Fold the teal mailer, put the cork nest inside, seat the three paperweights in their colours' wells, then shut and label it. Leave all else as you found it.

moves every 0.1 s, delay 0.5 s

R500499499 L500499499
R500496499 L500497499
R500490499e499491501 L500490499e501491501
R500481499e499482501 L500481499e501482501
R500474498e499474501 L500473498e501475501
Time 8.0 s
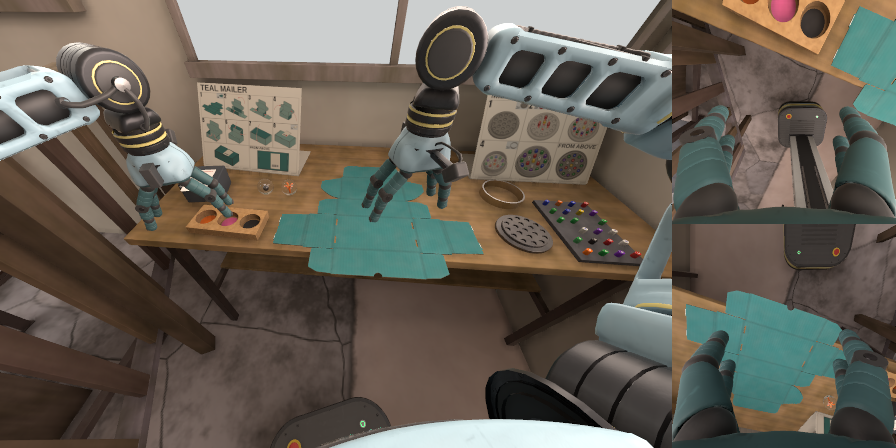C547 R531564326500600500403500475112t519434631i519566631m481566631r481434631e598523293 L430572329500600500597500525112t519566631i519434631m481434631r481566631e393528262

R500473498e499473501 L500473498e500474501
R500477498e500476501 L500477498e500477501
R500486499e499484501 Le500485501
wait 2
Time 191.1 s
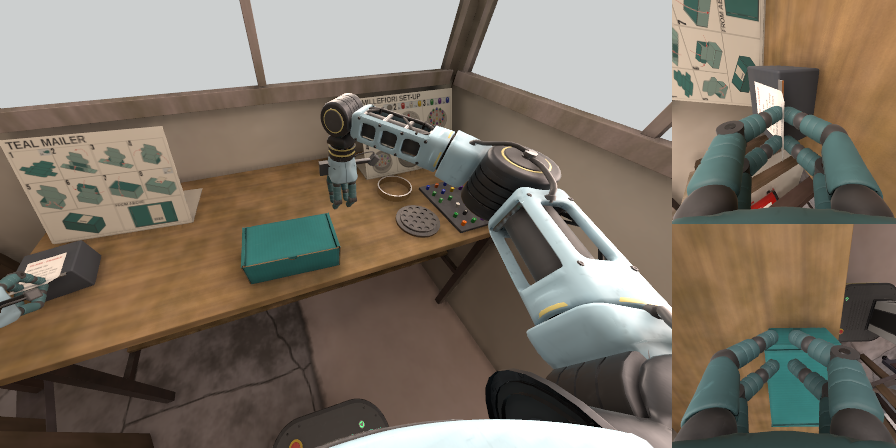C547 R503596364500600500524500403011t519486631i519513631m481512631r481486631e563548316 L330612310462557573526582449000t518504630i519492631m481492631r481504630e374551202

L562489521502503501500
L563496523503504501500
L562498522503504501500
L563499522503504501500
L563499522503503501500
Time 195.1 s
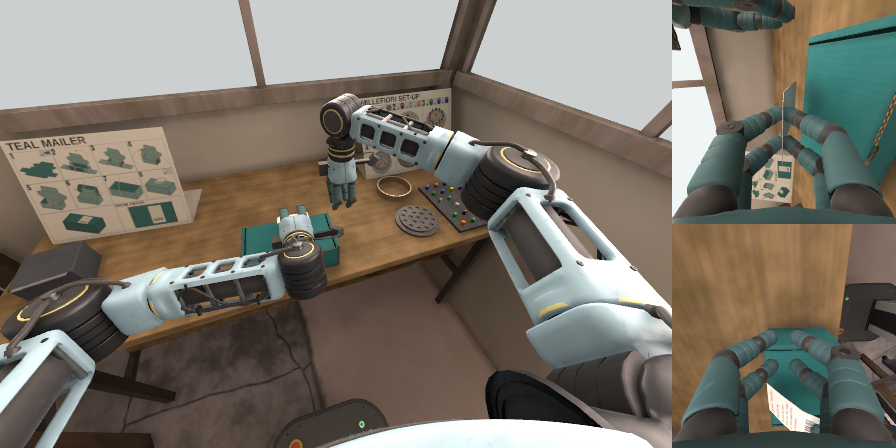C547 R503597364500600500524500403011t519486631i519514631m481514631r481486631e562548316 L475593344478541588510591460000t518505630i519493631m481493630r481504630e413575277

R496500498 L501515494499501499500
R481502495501500500500 L501515494497501499500
R463504492 L501515492495500499500
R449505489502500500500e459500500 L501515492493500498500
R444506488e454499497 L501514492492500498500
R443506487502500501500 L501513493492500498500
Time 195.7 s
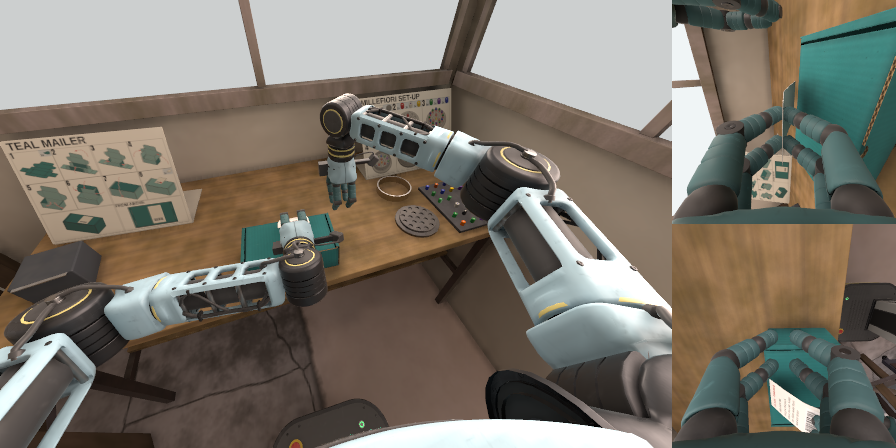C547 R503597364500600500524500403011t519486631i519514631m481514631r481486631e562548316 L475597342478541589510591460000t518505630i519493631m481493630r481504630e413576276

R446508488502500501500 L501512494492500498500
R457518490502500501500 L501509496492500498500
R471528493 L501506498492500498500
R485529496 L501503499494500498500i500515492m500515492r500490495
R494522498
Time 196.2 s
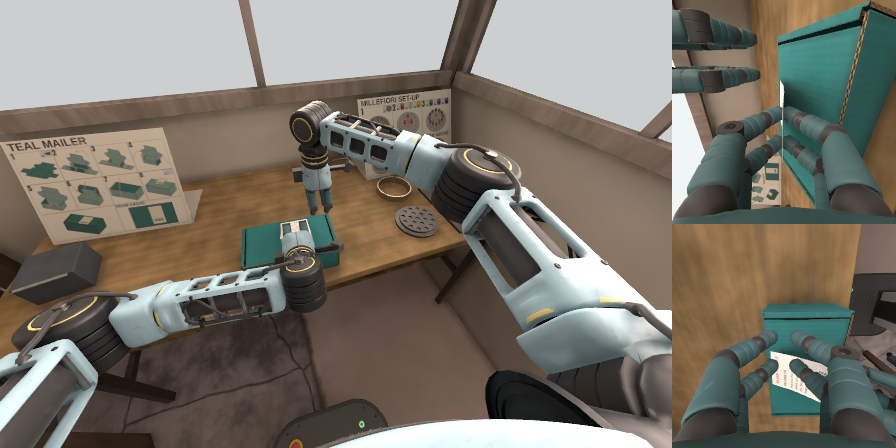C547 R486600361500600501524501403011t519486631i519514631m481514631r481486631e550549316 L475605340479549585511587453000t518505630i519493631m481493630r481504630e413580274

R499514498
R501510499
R501509499
R501509499
hold
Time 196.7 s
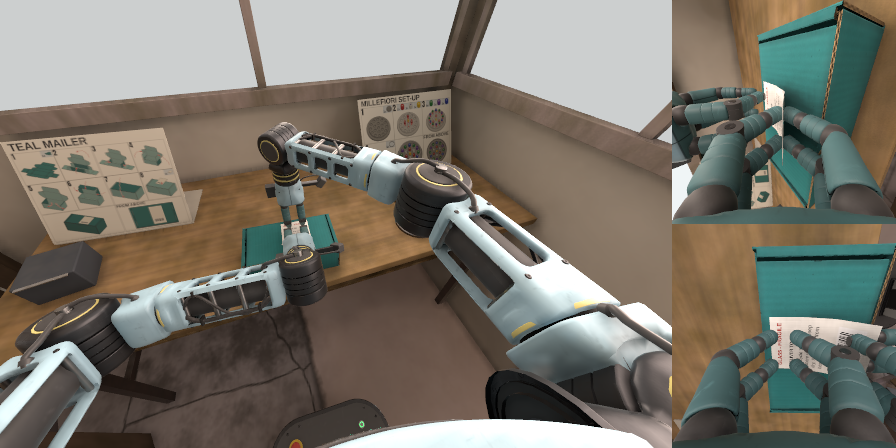C547 R471609358500600502524502403011t519486631i519514631m481514631r481486631e535553313 L476608339481558579514581443000t518505630i519493630m481493630r481505630e413581274

R501508500
Rt500499500i500501501m500501501
R501508499500500500500
hold
hold
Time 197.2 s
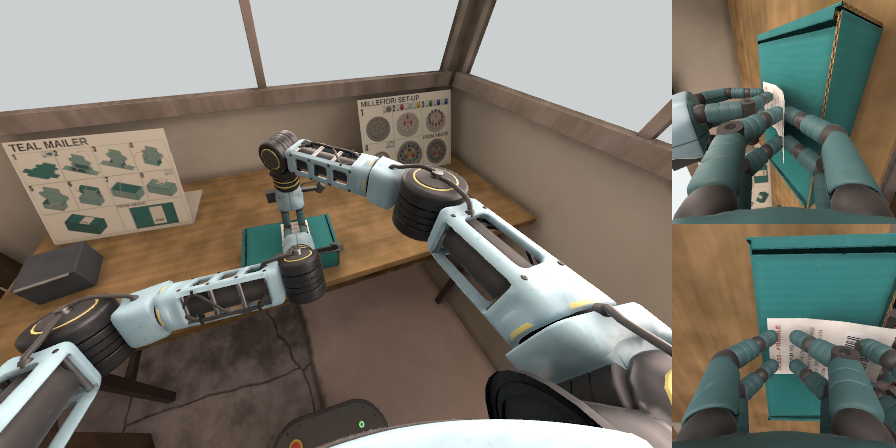C547 R471612359499600503524503403011t519487631i519514631m481513631r481486631e534555314 L476608339481558579514581443000t518505630i519493630m481493630r481505630e413581274

hold
Lt500497499i500508497m500507497r500494498
L500500500t500501500i500501500m500499500r500499500
Lt500502500i500498500m500498500r500502500
L500500499t500504500i500496500m500496500r500504500
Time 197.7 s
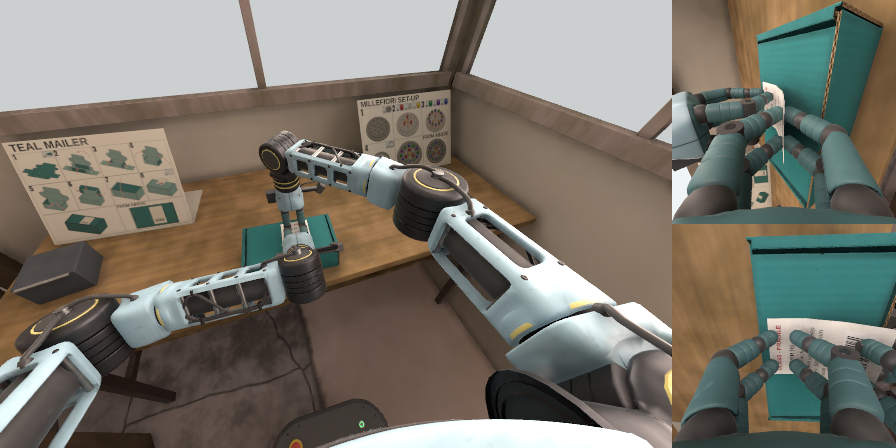C546 R471612359499600504524504403011t519486631i519514631m481514631r481486631e535555314 L475608339481558579514581443000t518505630i519493630m481493630r481505630e413581275

Rt500498500m500502501 Lt500510500i500491500m500492500r500510500
Rt500498501 Lt500511500i500493500m500493500r500511500
Lt500510500r500511500
Ri500502502 Lr500508500
L501499497
L502499495t500498499i500504499m500503499r500496499
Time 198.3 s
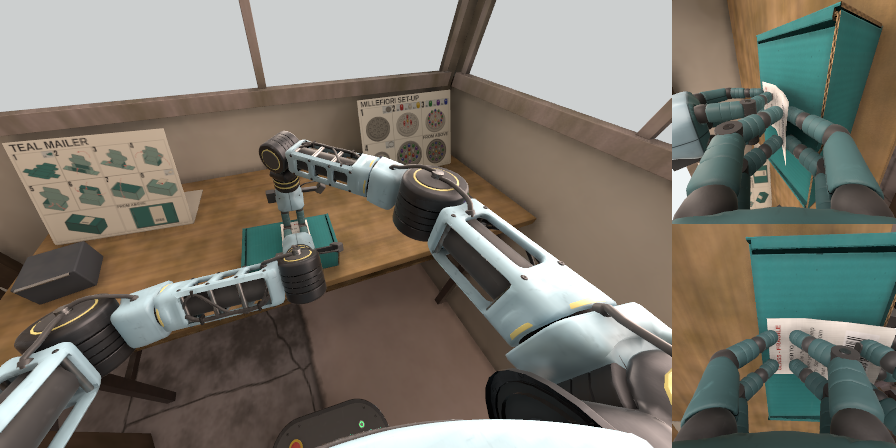C546 R470612359499600504524504403011t519486631i519513631m481513631r481486631e534555314 L475608339481558579514581443001t518508631i519491631m481490630r481508631e413581275

L502499494t500493498i500509497m500508498r500489497
L502499493t500489496i500514494m500513495r500483494
Rr500499501 L502498493i500512495m500512495
L503498493t500495499i500506498m500507498r500493497
Rm500502501 L503498492t500499501i500499502m500501501r500499500
